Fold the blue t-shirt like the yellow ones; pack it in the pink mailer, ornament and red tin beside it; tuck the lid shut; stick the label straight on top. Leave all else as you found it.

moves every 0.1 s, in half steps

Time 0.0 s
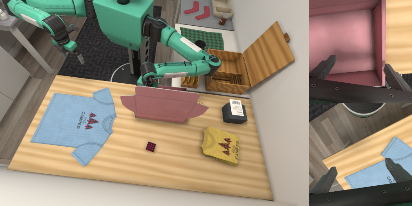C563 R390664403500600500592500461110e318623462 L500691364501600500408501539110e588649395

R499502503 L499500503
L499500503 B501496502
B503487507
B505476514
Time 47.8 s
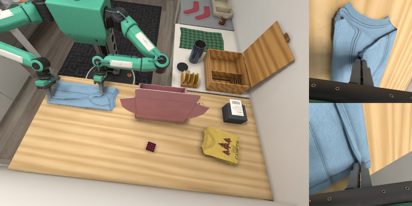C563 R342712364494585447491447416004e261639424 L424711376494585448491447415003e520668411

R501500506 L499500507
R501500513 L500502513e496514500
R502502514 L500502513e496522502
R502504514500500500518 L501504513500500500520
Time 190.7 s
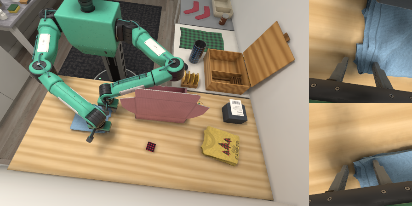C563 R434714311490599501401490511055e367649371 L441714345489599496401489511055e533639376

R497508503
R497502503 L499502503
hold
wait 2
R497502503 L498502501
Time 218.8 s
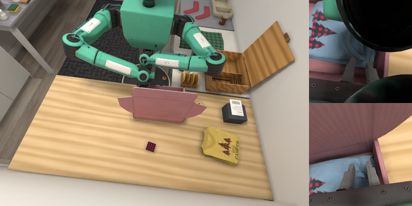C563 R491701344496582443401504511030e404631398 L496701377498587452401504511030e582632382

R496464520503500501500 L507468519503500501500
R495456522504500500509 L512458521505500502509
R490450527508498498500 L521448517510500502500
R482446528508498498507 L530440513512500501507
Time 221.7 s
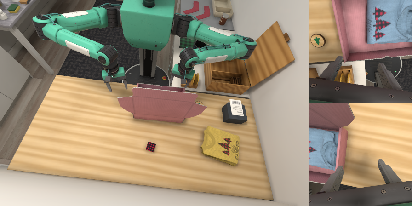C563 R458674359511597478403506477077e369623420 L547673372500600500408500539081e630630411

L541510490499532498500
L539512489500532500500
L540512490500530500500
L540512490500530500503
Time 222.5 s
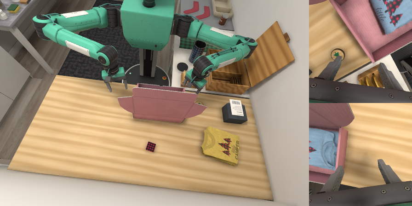C563 R458674359511597478403506477077e369624420 L566678367500600500436500577084e639637421

L538518491500532500500e516512521
L538520491499530498500
L538524491500530500500
L536526492500532500500
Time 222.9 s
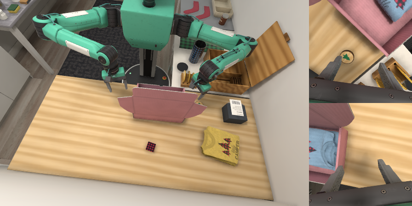C563 R458674359511597478403506477077e369623420 L575683364500600500456500590084e643640426

L534530493500532500500
L532532492499532498500
L532534492499532498500
L531536495500530500500
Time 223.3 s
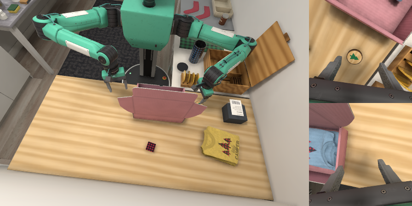C563 R458674359511597478403506477077e369623420 L582690362500600500479500598084e645643430

L529538496498530501500
L529538496498532501500
L524534495500528500500
L520530495499522498500
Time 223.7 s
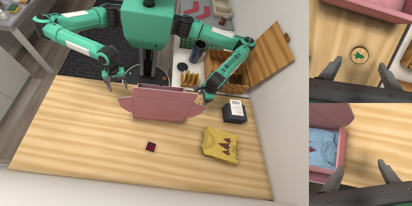C563 R458674359511597478403506477077e369623420 L589698361500600500502500600084e647646433

L514522498499518498500
L509516500500512500500
L503508503500506500500
hold
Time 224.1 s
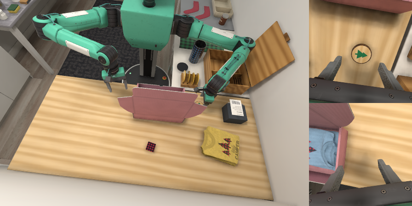C563 R458674359511597478403506477077e369623420 L591702360500600500511500599084e648647434

L498498501
hold
hold
L497506503
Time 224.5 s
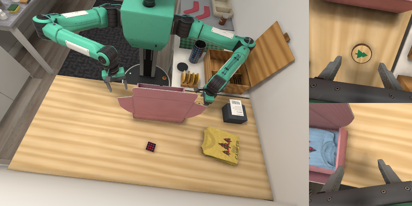C563 R458674359511597478403506477077e369623420 L591702360500600500511500599084e648647434

L497512503500500500497
L497520503e497502493
L497526503e497504493
L497532503e496506491
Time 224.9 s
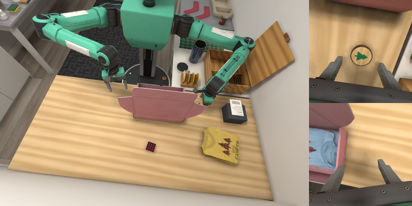C563 R458674359511597478403506477077e369623420 L591706360500600500512500599081e648647434

L496538502
L496536502
L497530503
L497522503
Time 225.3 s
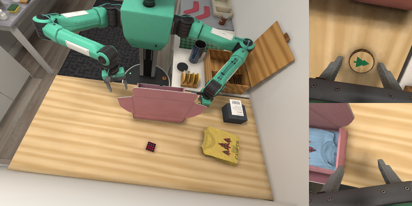C563 R458674359511597478403506477077e369623420 L591714360500600500512500599081e648649434

L497516503
hold
hold
hold
hold
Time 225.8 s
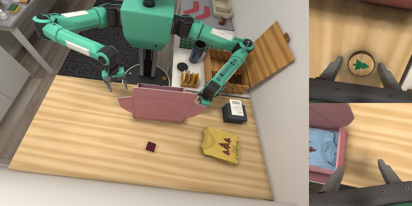C563 R458674359511597478403506477077e369623420 L591716360500600500512500599081e648649434

hold
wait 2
L498498501500500500494
hold
L497498503500500500494
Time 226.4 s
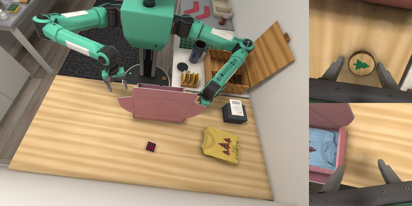C563 R458674359511597478403506477077e369623420 L591716360500600500512500599075e647649433

hold
L499500503500500500494
hold
L499500503500500500494
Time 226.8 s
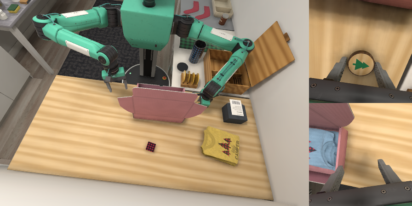C563 R458674359511597478403506477077e369623420 L591716360500600500512500599063e648649434

hold
L496498502500500500494
hold
L499498503499500498494
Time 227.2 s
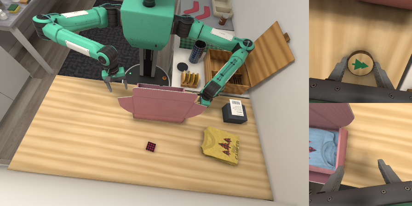C563 R458674359511597478403506477077e369623420 L591716360500600500512500599059e647649433

L499500503
hold
hold
hold
L497488503
